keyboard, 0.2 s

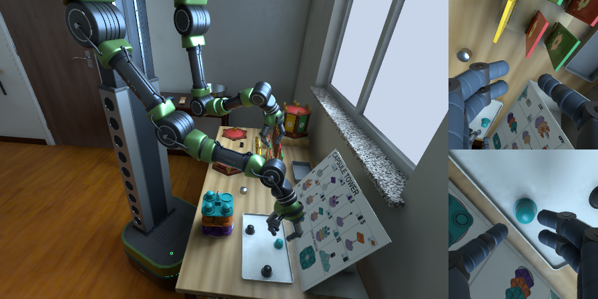R 213 648 515, -1 100 0, -80 -1 60, 31, tips 0 -25 146, 12 23 147, -12 23 147. L 230 519 909, 3 99 -12, 96 1 27, 30, tips 0 24 146, 12 -23 146, -12 -23 147. Base. Camera 722, 1 53 85, 100 -3 0

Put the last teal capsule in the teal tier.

R> f1
